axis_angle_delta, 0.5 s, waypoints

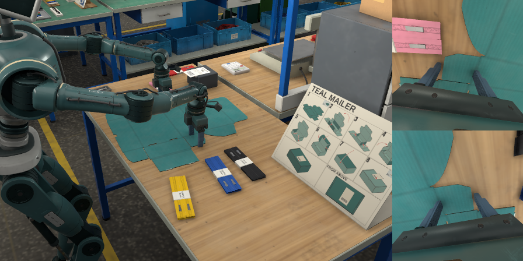R 590 -176 15, -1 5 -100, 0 -100 -5, 76. L 587 168 16, 1 -7 -100, 1 -100 7, 76. Base. Camera 83 -1348 849, 34 78 -53, 91 -41 -1

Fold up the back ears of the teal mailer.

right position: -0.2 1.5 0.7; rotation: -1.00 0.02 0.02 10.4; gripper: 7.5
left position: -0.2 -1.7 0.6; rotation: 1.00 0.01 -0.03 10.6; gripper: 7.5
base: 0.0 0.0 0.0
